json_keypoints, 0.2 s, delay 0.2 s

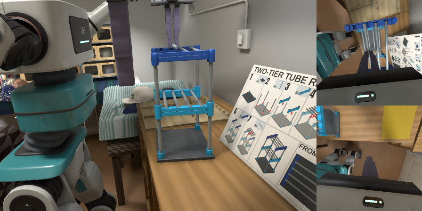R 299 -366 341, 0 -1 -100, 0 -100 1, 0. L 422 22 366, 0 0 -100, 100 -3 0, 8. Base. Camera 333 -706 406, 4 95 -32, 100 -6 -6
{"right": {"points": [298.9, -364.9, 461.3, 298.8, -355.7, 341.2, 298.9, -375.7, 341.4]}, "left": {"points": [422.2, 21.5, 486.1, 435.8, 21.4, 366.0, 407.4, 22.2, 366.1]}, "base": [0.0, 0.0, 0.000]}

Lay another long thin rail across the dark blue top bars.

{"right": {"points": [298.9, -364.9, 461.3, 298.8, -355.4, 341.2, 298.9, -375.9, 341.4]}, "left": {"points": [423.0, 21.5, 471.9, 432.6, 21.6, 351.9, 412.2, 22.2, 352.0]}}
